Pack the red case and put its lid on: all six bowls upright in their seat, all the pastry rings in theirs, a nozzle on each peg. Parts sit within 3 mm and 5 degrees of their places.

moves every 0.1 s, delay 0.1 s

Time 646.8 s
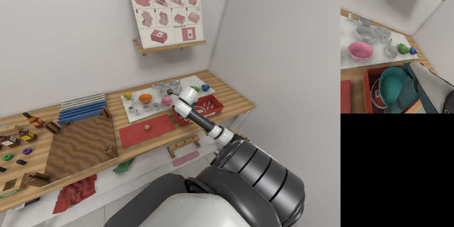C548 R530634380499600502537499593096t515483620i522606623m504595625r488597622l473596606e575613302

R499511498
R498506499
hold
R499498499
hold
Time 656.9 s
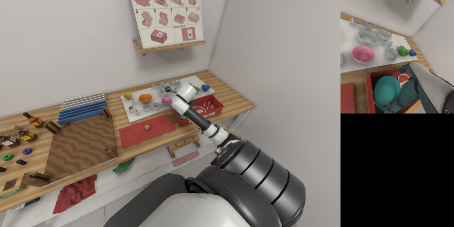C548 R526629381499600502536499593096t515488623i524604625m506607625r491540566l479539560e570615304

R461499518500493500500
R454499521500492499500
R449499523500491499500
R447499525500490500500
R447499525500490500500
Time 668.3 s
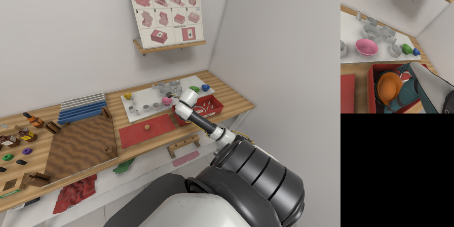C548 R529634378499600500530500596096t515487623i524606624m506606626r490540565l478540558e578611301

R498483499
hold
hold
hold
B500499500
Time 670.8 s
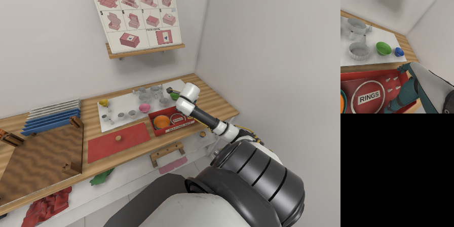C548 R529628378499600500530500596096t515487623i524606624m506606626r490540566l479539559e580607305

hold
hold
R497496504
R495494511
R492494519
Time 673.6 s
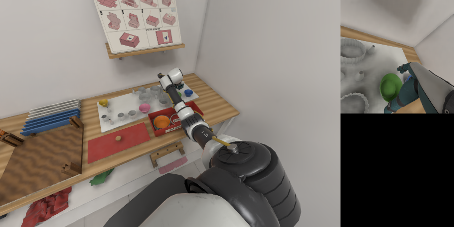C549 R514635424500600500525500597096t515487623i524606624m506606626r490540566l479539559e530606325

hold
hold
R502502499
R503506499500499500500
R503511499
R501512499
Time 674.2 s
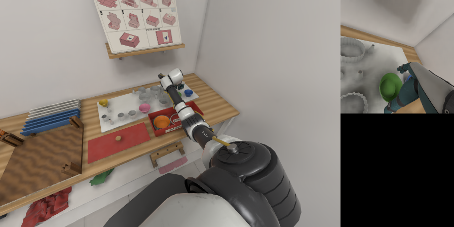C549 R515636425500600500525500597096t515487623i524606624m506606626r490540566l479539559e530606325

R500510498
R500505498
R500501498
R500499499
hold
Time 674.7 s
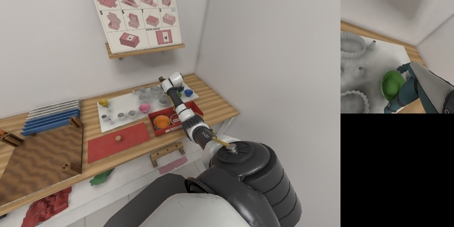C549 R515641425500600500524500597096t515487623i524606624m506606626r490540566l479539559e531607324

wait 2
Rt500505501i500492501m500496499
hold
Rt500506502i500493501m500496500
Rt500506501i500495500m500495500
Ri500495500m500495500
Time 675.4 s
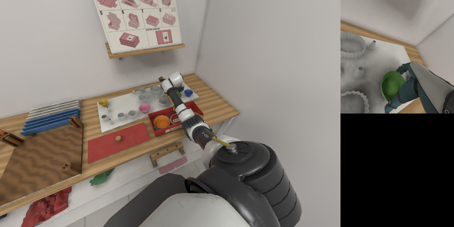C549 R515641425500600500524500597093t515492624i524598625m506602625r490540566l479539559e530607324

Rt500502500i500501500m500495500
Rt500498500i500501500m500495500
Rm500495500
Rt500501500i500498500m500499500
Rt500507502i500496501m500498500r500500498l500500499
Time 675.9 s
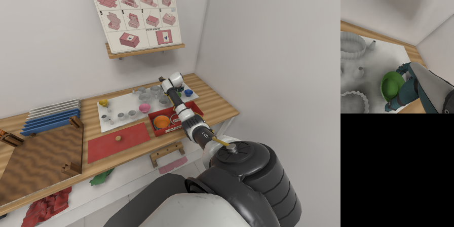C549 R515641425500600500524500597089t515492624i524597625m506595625r490540566l479539559e530607324

R500494498r500500497l501500497
R499488497t500507501i500495500m500495500
R498479494500498500500r500500497
R496471489500494500500r500500497l500500498
R493468479500488500500m500497500l500500498
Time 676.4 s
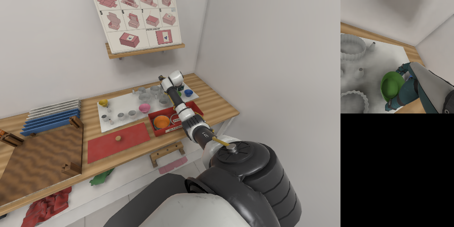C549 R514637424500600500523500597085t515494625i524594625m506594625r490540563l479539557e531607324

R488468466500481500500i500497501r500500497l500500498
R485472455500475500500
R482479448500470501500r500501498l500501498
R480487444499467501500
R479492442499466500500
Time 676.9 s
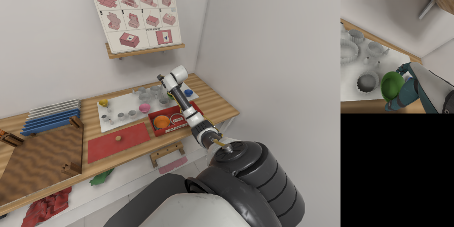C549 R509624407500600501489499599085t515494624i524594626m506594625r491540559l479539554e544612319

R478495442499466500500r499501498l500501499
R478498442499466500500
R479499443499467501500
R480499447499469501500
R482499453499473501500
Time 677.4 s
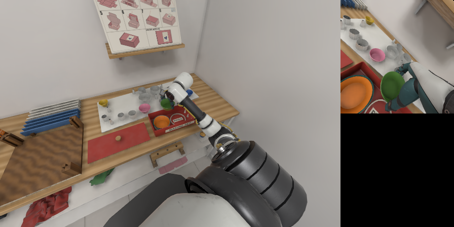C548 R499622379500600501437500577085t515494624i524594626m506594625r490542557l478541552e564613311

R485500462499478501500
R488504471499483500500
R491509479499487500500
R493513486499492500500
R495515491500495501500
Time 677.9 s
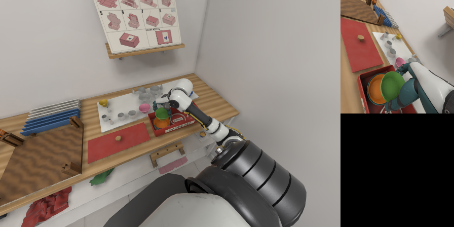C548 R492624362500600500413500550085t515494624i524594626m506594625r490542557l478541552e570612307

R497514495500497501500
R498511497
R499507498
R499503499
hold
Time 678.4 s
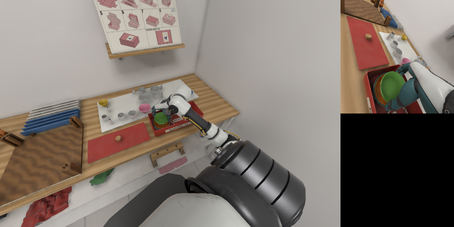C548 R491631359499600500411500545085t515494624i524594626m506594625r490542557l478541552e569616303

hold
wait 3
R498499499
hold
hold
hold
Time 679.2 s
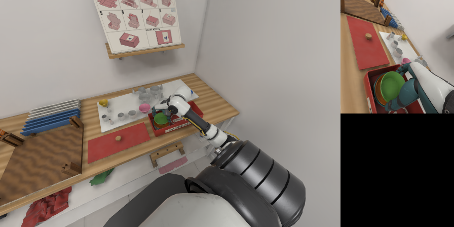C548 R491631359499600500411500545085t515494624i524594626m506594625r490542557l478541552e568616303

R498499501
R497500501
R496503501
R497507501
R498512500
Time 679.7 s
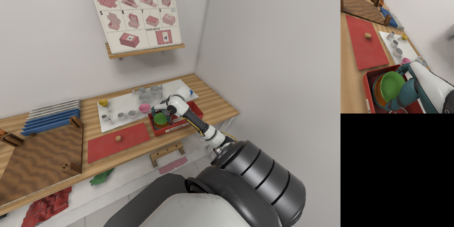C548 R490633360499600500411499545085t515494624i524594626m506594625r490542557l478541552e566618302

R499514500
R499510499
R499506499
hold
hold
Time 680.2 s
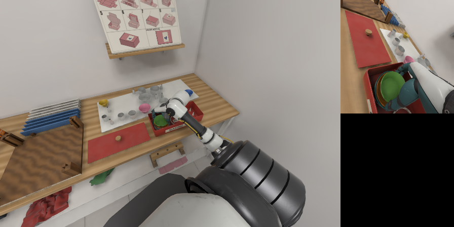C548 R490638360499600500411499545085t515494624i524594626m506594625r490542557l478541552e564621299

hold
Rt500505501i499498500m501498500
Rt500502500i500499500m500499500
Rt500499500i500501500m500501500
Rt500497500i500503500m500503500
Rt500495499i500502501m500505500
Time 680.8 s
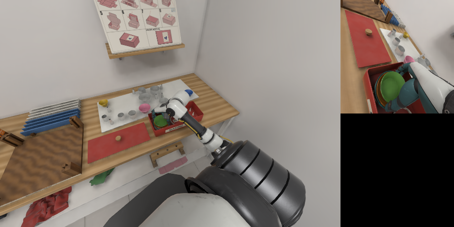C548 R490638360499600500411499545088t515492624i524595625m506594625r490542557l478541552e564621299

Rt500496499i500508500m500509500r500499504l500499503
Rt500499500
hold
Rr500500502l500500502
Rr500500502
R499498499r500500502l500500502
R499493499r500500502
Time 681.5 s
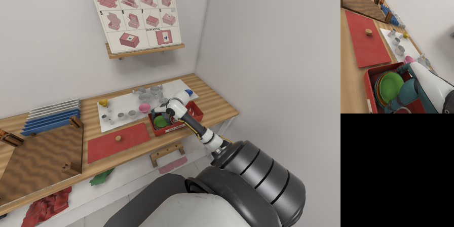C548 R490638360499600500411499545096t515489623i524604625m506604625r490541562l478540556e564621299

R499486499r500500502l501500502
R498478501r500500502
R494475504r500500502
R485480513l500500501
R475489523500499499500l500499501
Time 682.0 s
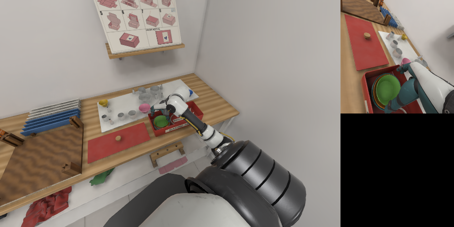C548 R489631361499600500411499545096t515489623i524604625m506604625r490541565l479540558e564619303

R465495531500498499500
R459498535
R459498536501498500500
R462499533
R469500528501499500500
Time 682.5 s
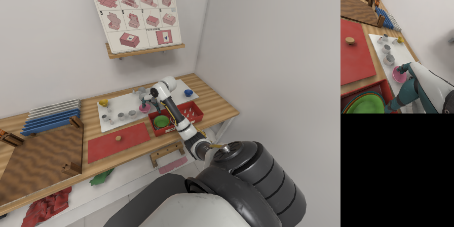C548 R473629376500600499410500543096t515489623i524604625m506604625r490541566l478539559e532620310

R475502523501499500500
R482504517
R487507512
R492510507
R495510504501500500500
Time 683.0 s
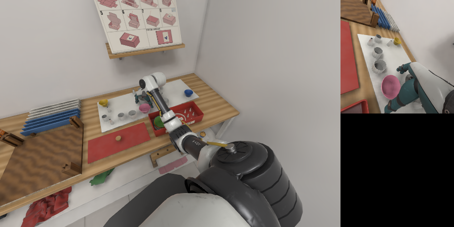C549 R461631387500600499409500541096t515489623i524604625m506604625r490541566l478539559e516614314

R498507500
hold
R500499498
hold
hold
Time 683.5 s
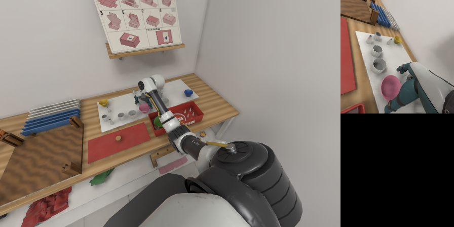C548 R460634389500600500409500541096t515489623i524604625m506604625r490541566l478539559e515614314

R500502500t500501500i500497501m500499500
R501506500t500506502i500495502m500496501r500500498l501500499
R501510500t500503501i500498500m500498500r500499500l501500500
R501512499
R500510499t500499500r500500501l500500501
R500505499i500503499
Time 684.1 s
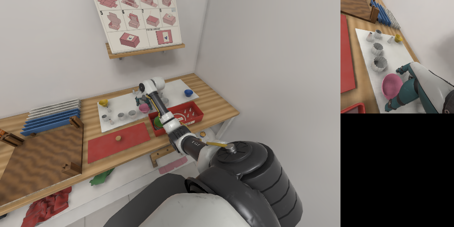C548 R460639389500600500409500541092t515493625i524598627m506601625r490540565l479539559e516615313

Ri500503499
R500499498
hold
Ri500503499
hold
Ri500503499
Ri500503499
R500498498
Ri500503499
hold
